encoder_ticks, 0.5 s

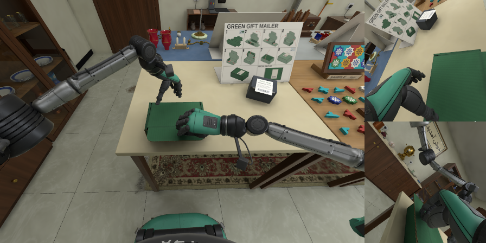R joints 45 64 -63 125 115 -18 -74, 401 -19 902, 34 54 -77, 2 81 58, 0, tips 14 43 123, 22 52 126, 4 50 125, -13 51 122, -27 53 110. L joints 79 24 -68 80 70 -74 -1, 574 25 906, -12 15 -98, -62 76 19, 96, tips 15 9 124, 21 -103 125, 4 -102 125, -13 -103 122, -27 -99 105. Torso joints 236. Base. Head -3 43. Camera 139 -5 1282, 63 -4 -77, -5 -100 1
2557,2775,1334,3476,3355,1839,1210,0,14,43,123,22,52,126,4,50,125,-13,51,122,-27,53,110,2941,2326,1271,2955,2848,1211,2036,96,15,9,124,21,-103,125,4,-102,125,-13,-103,122,-27,-99,105,236,0,0,2048,2014,2538

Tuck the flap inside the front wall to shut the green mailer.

2534,2773,1343,3473,3363,1846,1173,0,15,45,122,21,49,125,4,49,124,-13,52,122,-27,54,110,2931,2323,1251,2957,2839,1237,2044,96,15,9,124,21,-103,125,4,-102,125,-13,-103,122,-28,-101,104,237,0,0,2048,2016,2539
